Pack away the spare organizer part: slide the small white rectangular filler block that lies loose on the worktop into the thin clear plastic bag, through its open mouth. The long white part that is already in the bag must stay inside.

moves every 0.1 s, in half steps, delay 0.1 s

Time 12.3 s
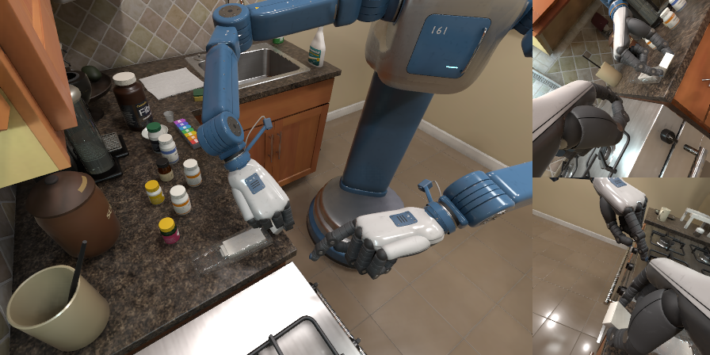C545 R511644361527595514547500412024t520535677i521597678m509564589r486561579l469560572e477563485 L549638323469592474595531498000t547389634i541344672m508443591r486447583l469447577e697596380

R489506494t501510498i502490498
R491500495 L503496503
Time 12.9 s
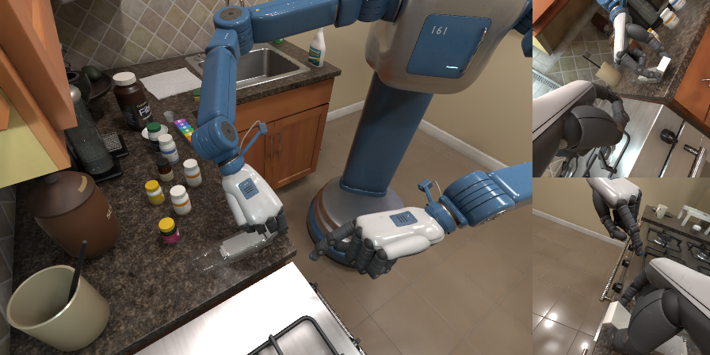C545 R507645359525596513546499411024t520535676i522597678m509564589r486561579l469560572e478563484 L549638323469592474595531498000t547389634i541344672m508443591r486447583l469447577e697596380

R509500505487500527500t501511498
R512502509483500532500
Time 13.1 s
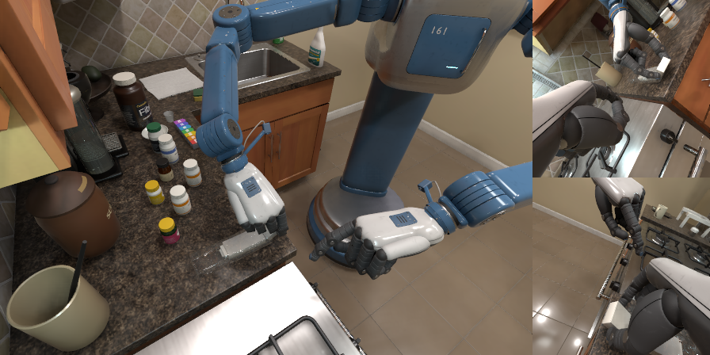C545 R507646359517598509546500411024t520535676i522597678m509564589r486561579l469560572e477562487 L549638323469592474595531498000t547389634i541344672m508443591r486447583l469447577e697596380

R514506509480500535500t501512498i501487497
R514508509480500535500t501514497i501485496e494480517
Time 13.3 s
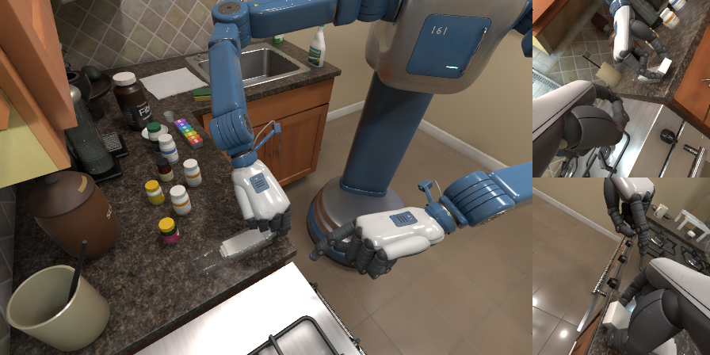C545 R507647360501600500546500411024t520535677i522596678m509564589r486561579l469560572e476560490 L550638323469592474595531498000t547389634i541344672m508443591r486447583l469447577e697596380

R514510508479500537500t502516497i502484496e496486511
R511510506479500537500t502519496i503482496
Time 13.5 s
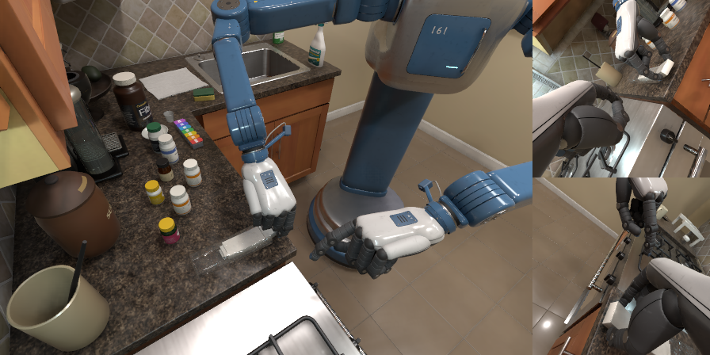C545 R508648360492600495546500411023t520535677i521596678m509564589r486561579l469560572e475557492 L550638323469592474595531498000t547389634i541344672m508443591r486447583l469447577e697596380

R511514506480500535500t502521495i503481495
R509514505483498532500
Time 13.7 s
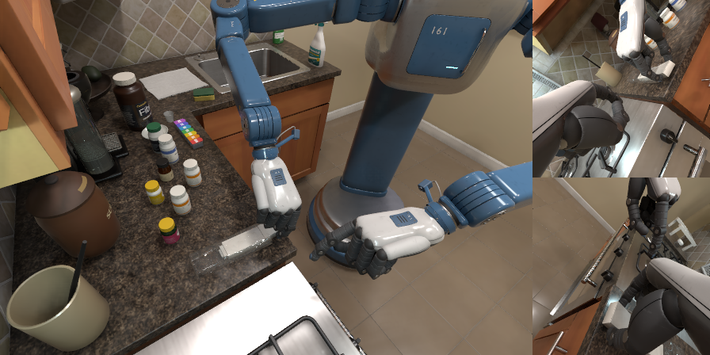C545 R508649360479597488546499411023t520536677i522596678m509564589r486561579l469560572e475558494 L549638323469592474595531498000t547389634i541344672m508443591r486447583l469447577e697596380

R506510502487498523500
R502504501t501515497i502485497
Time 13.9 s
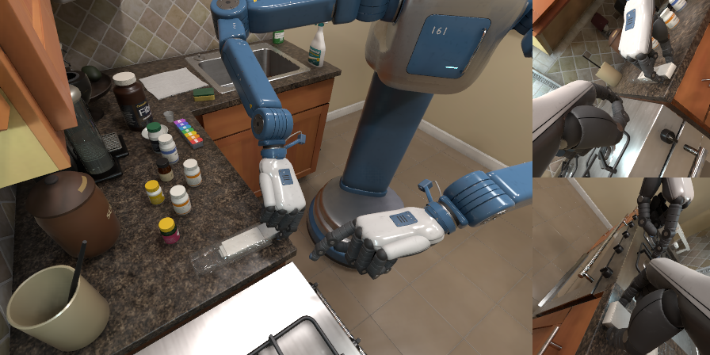C545 R508651360471594483547499412023t520536676i522596678m509564589r486561579l469560572e475559495 L549638323469592474595531498000t547389634i541344672m508443591r486447583l469447577e697596380

Rt500505499i500495499
R499498502t500499500i500501500
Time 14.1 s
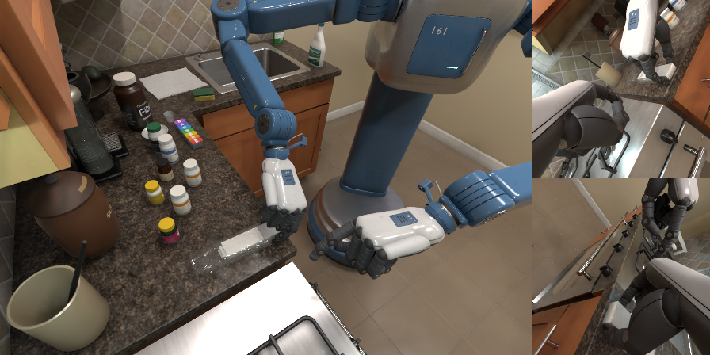C545 R508651359470594482547499412023t520536677i522597678m509564589r486561579l469560572e475559495 L549638323469592474595531498000t547389634i541344672m508443591r486447583l469447577e697596380

hold
Rt500499500
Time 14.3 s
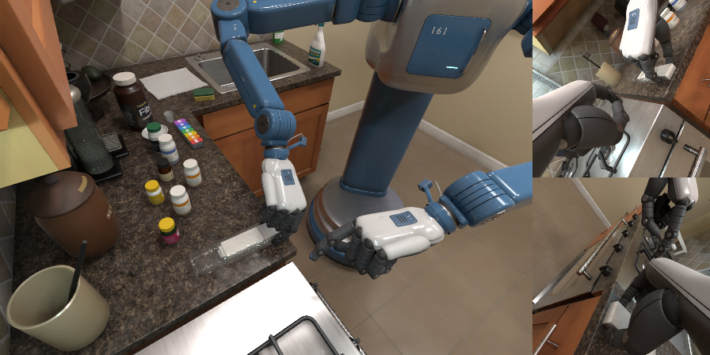C545 R507651360470594483547499412026t520534677i521598678m509564589r486561579l469560572e475559495 L549638323469592474595531498000t547389634i541344672m508443591r486447583l469447577e697596380

Ri500501500
R504498501t500497500i500503500
Rt501493500i501507500m500499505r500498503l501498503
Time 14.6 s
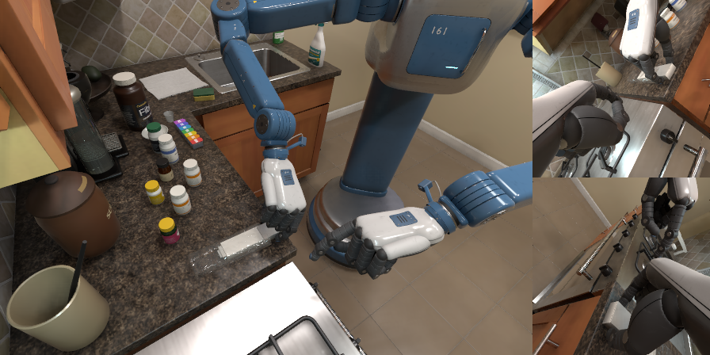C545 R507651360470594483547499412027t520533677i521599678m509564589r486561579l469560572e475559495 L549638323469592474595531498000t547389634i541344672m508443591r486447583l469447577e697596380

Rt501492500i500510500m500498510r500498505l500498504
Ri500510500m500497511r500497510l501497508
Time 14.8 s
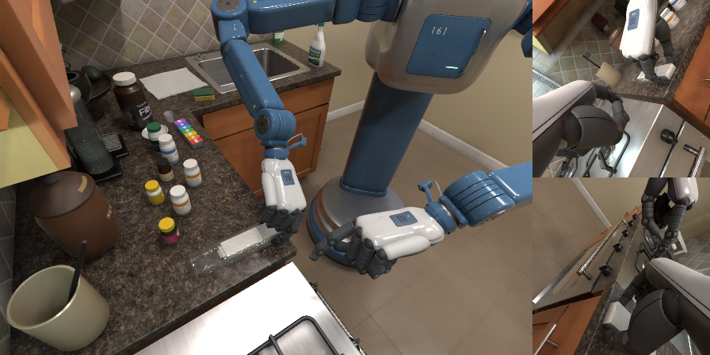C545 R507651360470594483547499412034t521528677i522604678m509563594r486559582l469558575e475559495 L549638323469592474595531498000t547389634i541344672m508443591r486447583l469447577e697596380

Rt501498500i500507500m500499510l500499505
Ri500503500m500500506r500500505l500500504
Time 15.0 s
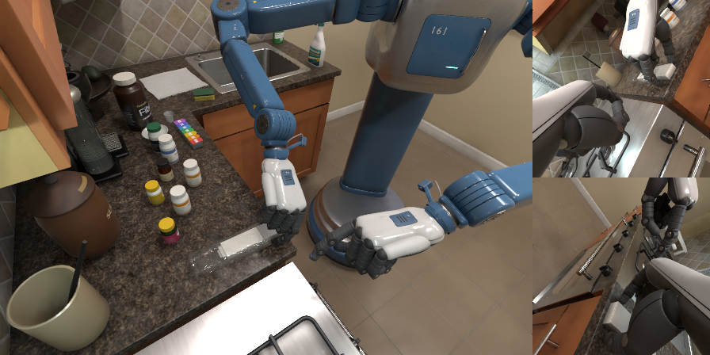C545 R507651360470594483547499412038t521526677i522610678m509561601r486558588l469556580e475559495 L549638323469592474595531498000t547389634i541344672m508443591r486447583l469447577e697596380

Ri500499500m500501504r500500503l501500502
Rt501501500i499500500r500499504l501499505
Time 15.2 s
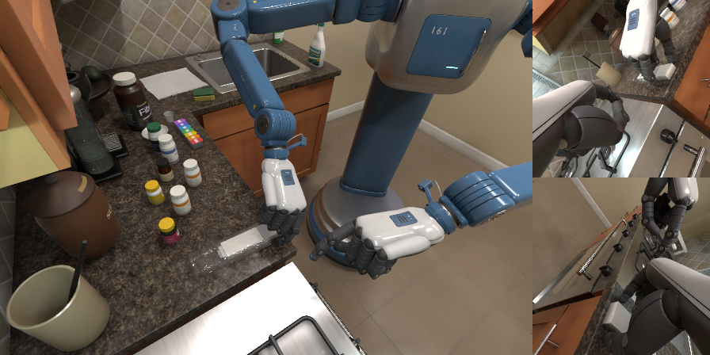C545 R507651359470594483547499412039t521526677i522611678m509562604r486558590l469557581e475559495 L549638323469592474595531498000t547389634i541344672m508443591r486447583l469447577e697596380

Rt501505499i500495499m499500500r500499502l501499503
Rt501510499i501491499m500500495r500500497l501500498
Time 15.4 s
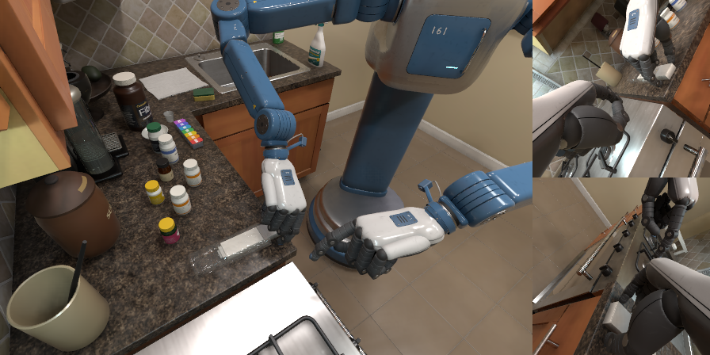C545 R507651360470594483547499412037t521527676i521609678m509562605r486557593l469556584e475559495 L549638323469592474595531498000t547389634i541344672m508443591r486447583l469447577e697596380

Rt501511499i501489499
Rt500495501i500501501m500500502r500500502l500499502
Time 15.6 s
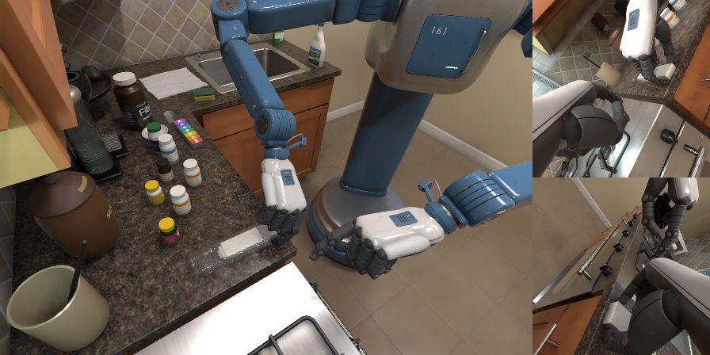C545 R507651360470594483547499412026t521534676i522602677m509562600r486557590l470556581e475559495 L549638323469592474595531498000t547389634i541344672m508443591r486447583l469447577e697596380

Rt500490501m500500505r500500503l500500503
Rt500488501m500500503r500500503l500500503
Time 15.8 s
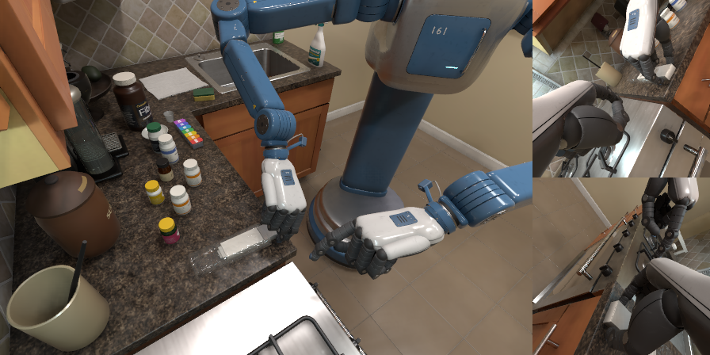C545 R507651359470594483547499412033t521529676i522605678m509562604r486557592l469555584e475559495 L549638323469592474595531498000t547389634i541344672m508443591r486447583l469447577e697596380

R501496503i499500500m500500501r500500501
R501480503t500494500i499502500m500500501r500500501 L507496505
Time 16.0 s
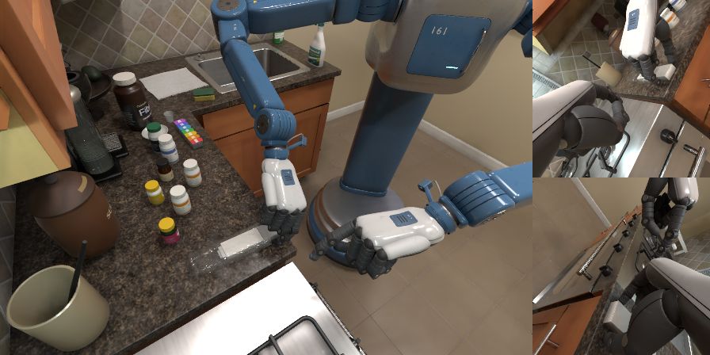C545 R507651360470594483547499412039t521524677i522606678m509562605r486557593l469556584e475559495 L549638323469592474595531498000t547389634i541344672m508443591r486447583l469447577e697596380

R500456500500502500500t500498500 L510496508
R493434495501510496500t500499500i500505500 L515496512e505496498
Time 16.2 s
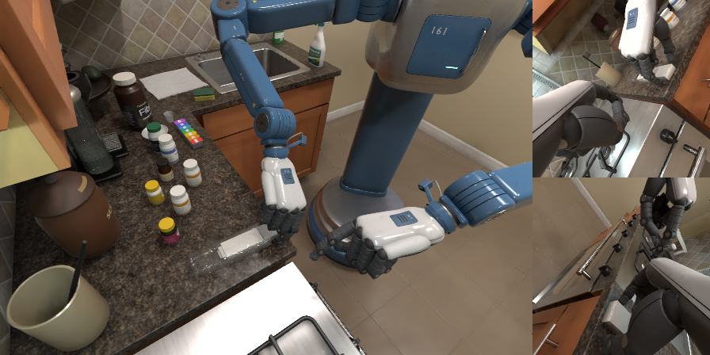C545 R507647359470594483546499411042t521521677i521607678m509562605r486557593l469556584e474558496 L550638324469592474595531498000t547389634i541344672m508443591r486447583l469447577e698597380

R485426490503522493500t500497500i500507500 L515496516
R468430483502530488500t500494500i500509500 L514494520496502500500
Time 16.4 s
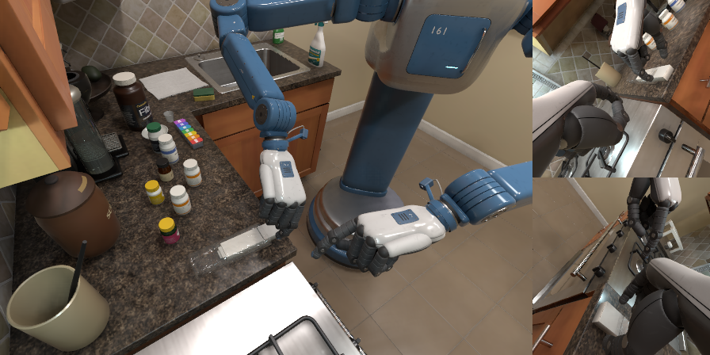C545 R505640359471595485540498408044t521521677i521611678m509562606r486557594l469556585e474556496 L551638325469591474595531498000t547389634i541344672m508443591r486447583l469447577e700596379

R454442476502534488500t500493500i500508500 L508498529491506501500
R438456472502536488500 L502498535489508502500
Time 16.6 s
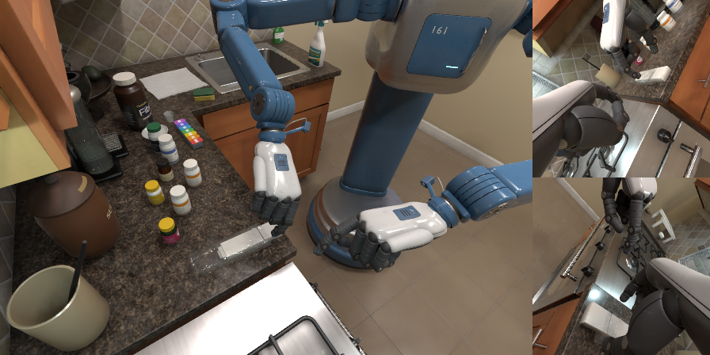C545 R500634357474596490529497404052t521516677i521617678m509562606r486557594l470556585e474555496 L552638328468591472595532495000t547389634i541344672m508443591r486447583l469447577e702597379

R432466470504536489500e505494470 L497498537486508503500
R427478472504534489500e507494466 L491498540482510502500
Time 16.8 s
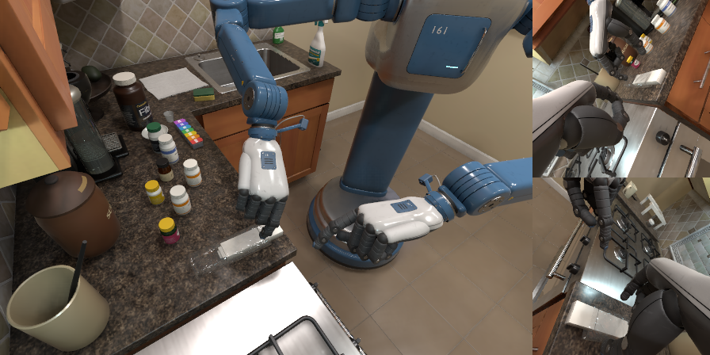C545 R493631354478597494516498401055t521514677i521619678m509562606r486557594l470556585e475554493 L552638331467589468594532491000t547389634i541344672m508443591r486447583l469447577e704599380

R428482470502534488500e507496464 L486500542480512503500
R427488472502536488500e509500460 L481502544479512505500
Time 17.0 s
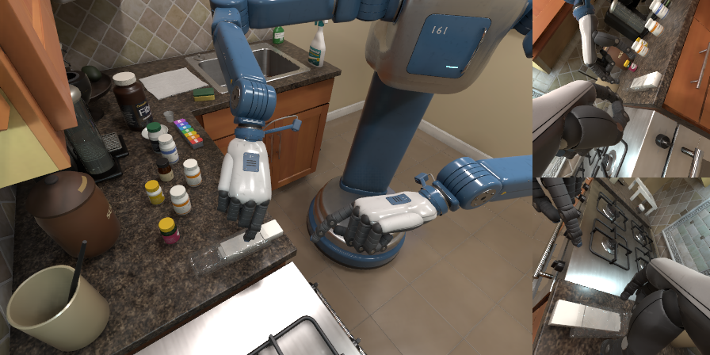C545 R486629351483599498504499400055t521514677i521619678m509562606r486557594l470556585e475553491 L550637335465586463593532485000t547389634i541344672m508443591r486447583l469447577e705600381

R425494472502536490500 L480508548477514504500
R425496472502536490500 L475506548477514504500
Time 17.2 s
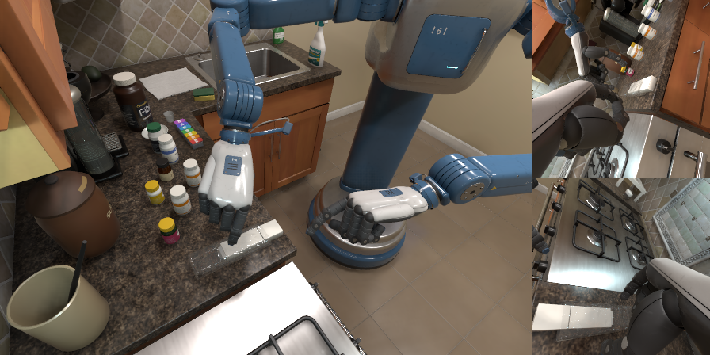C545 R478629348488599501491500400055t521514677i521619678m509562606r486557594l470556585e476553487 L547638339461582458592532478000t547389634i541344672m508443591r486447583l469447577e705602382

R427502472502534490500 L473510548475514503500
R425508473501534492500 L474512546477514504500
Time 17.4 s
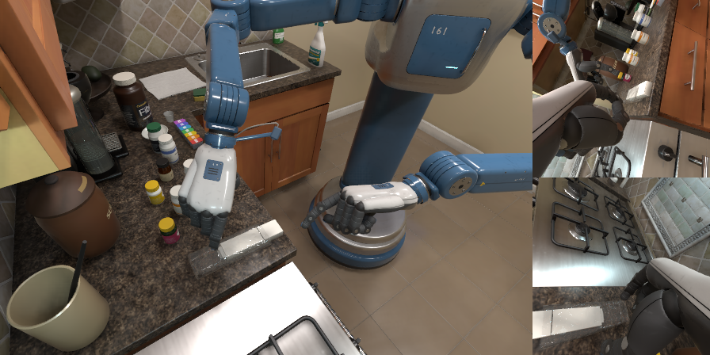C545 R471629345493600504478502402055t521514677i521619678m509562606r486557594l470556585e477554483 L544639344458578453591531471000t547389634i541344672m508443591r486447583l469447577e704604383

R428518475501536492500 L475512542477514504500
R441530482501534492500 L479512537479514505500
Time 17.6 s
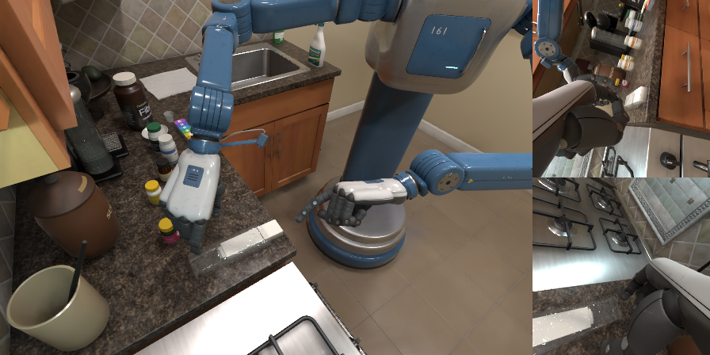C545 R463631342498600506466505406055t521514677i521619678m509562606r486557594l470556585e479555479 L541640347455573449589529464000t547389634i541344672m508443591r486447583l469447577e703606384

R458538486500528494500e518516453 L480512535481512506500
R477528493501518498500 L482510532481510504500
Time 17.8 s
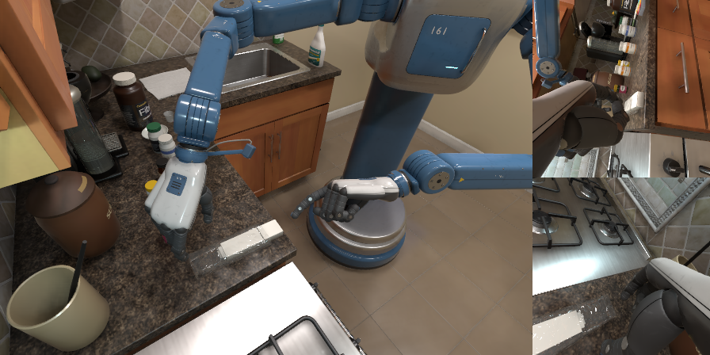C545 R458636340503600507457507410055t521514677i521619678m509562606r486557594l470556585e480556475 L539642350451568445586528458000t547389634i541344672m508443591r486447583l469447577e702608386

L482508530484510502500
L490504522490506503500
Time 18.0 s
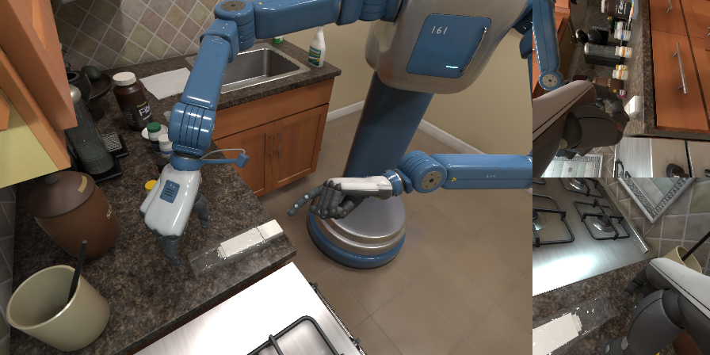C545 R457637340504600507454508412055t521514677i521619678m509562606r486557594l470556585e480557474 L536643353449565443585526453000t547389634i541344672m508443591r486447583l469447577e701609387

R503498503
hold
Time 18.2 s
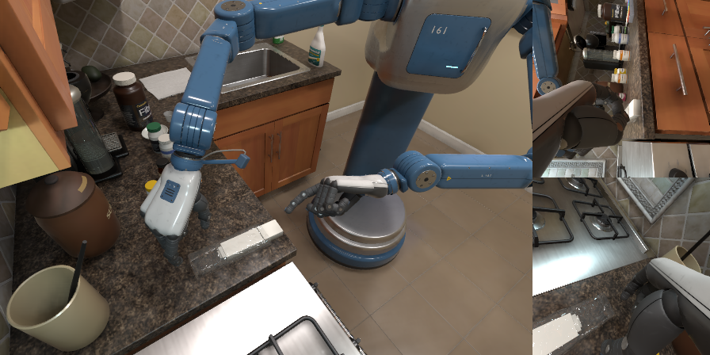C545 R457637340503600506454507412055t521514677i521619678m509562606r486557594l470556585e480557474 L535643354448563442584526452000t547389634i541344672m508443591r486447583l469447577e701610387

R504498501500500500500
hold
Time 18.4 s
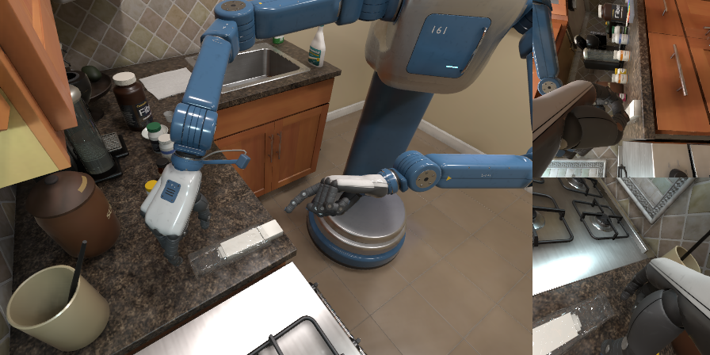C545 R457637340503600507454507412055t521514677i521619678m509562606r486557594l470556585e480557474 L536643354448563443584526452000t547389634i541344672m508443591r486447583l469447577e701610387

hold
hold
hold
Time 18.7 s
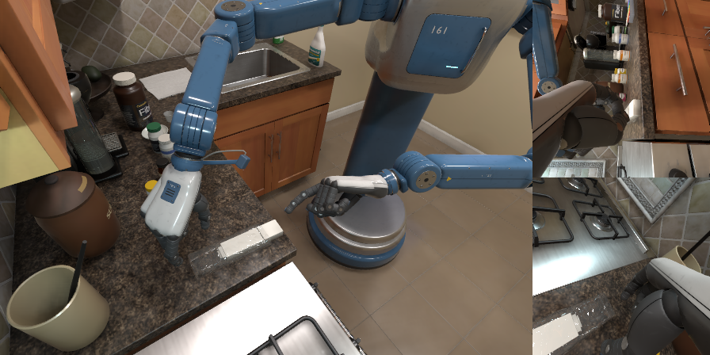C545 R457637340503600506454507412055t521514677i521619678m509562606r486557594l470556585e480557474 L536643354448563443584526452000t547389634i541344672m508443591r486447583l469447577e701610387

hold
R504494501
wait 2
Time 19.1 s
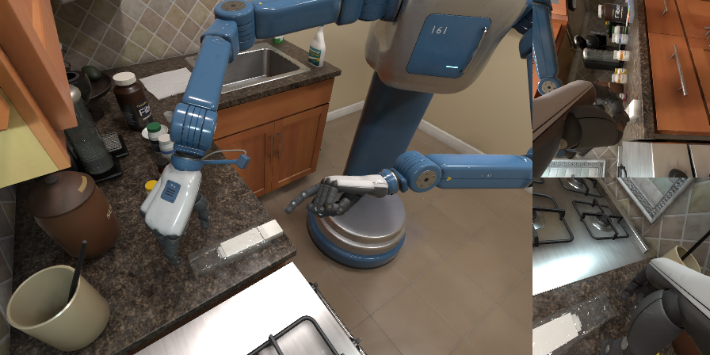C545 R457637340503600506454507412055t521514677i521619678m509562606r486557594l470556585e480557474 L536643354448563443584526452000t547389634i541344672m508443591r486447583l469447577e701610387

hold
R502514501 L502514501
R501532498 L500532500
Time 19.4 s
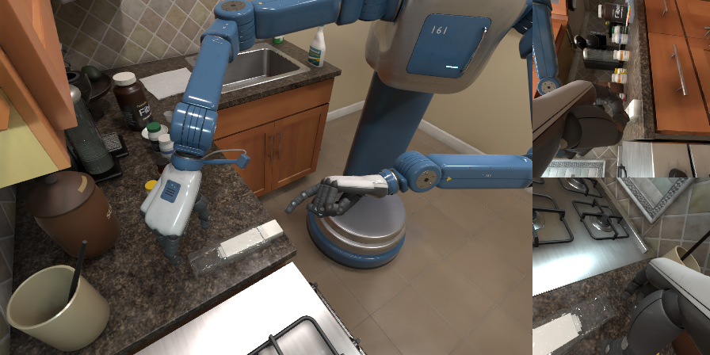C545 R457637340503600506454507412055t521514677i521619678m509562606r486557594l470556585e481557474 L536643354448563443584526452000t547389634i541344672m508443591r486447583l469447577e701610387

R503546499 L498544499
R506544502 L497540497497502501500
